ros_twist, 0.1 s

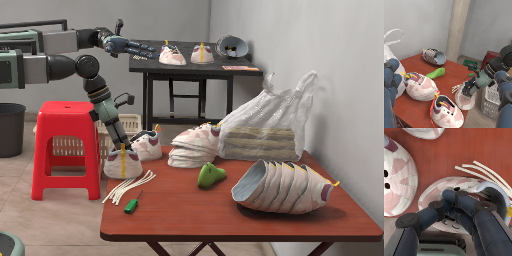R 597 -60 62, 42 -1 -91, 10 -99 6, 0, tips 0 -2 144, 12 0 146, -12 0 146. L 609 203 293, 43 -90 -7, -90 -43 10, 126, tips 0 75 145, 12 -74 147, -12 -74 147. Camera 613 -1459 508, 12 96 -26, 99 -11 5

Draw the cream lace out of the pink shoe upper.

right_twist: {linear: {x: 0.020, y: -0.008, z: 0.120}, angular: {x: 0.00, y: 0.00, z: 0.00}}
right_gripper: {position: 0.000}
right_thumb: {thumb_x: 0.000, thumb_y: 0.000, thumb_z: 0.000}
right_index: {index_x: 0.000, index_y: 0.000, index_z: 0.000}
right_middle: {middle_x: 0.000, middle_y: 0.000, middle_z: 0.000}
left_twist: {linear: {x: 0.000, y: 0.000, z: 0.000}, angular: {x: 0.00, y: 0.00, z: 0.00}}
left_gripper: {position: 0.126}
left_thumb: {thumb_x: 0.000, thumb_y: 0.000, thumb_z: 0.000}
left_index: {index_x: 0.000, index_y: 0.000, index_z: 0.000}
left_middle: {middle_x: 0.000, middle_y: 0.000, middle_z: 0.000}
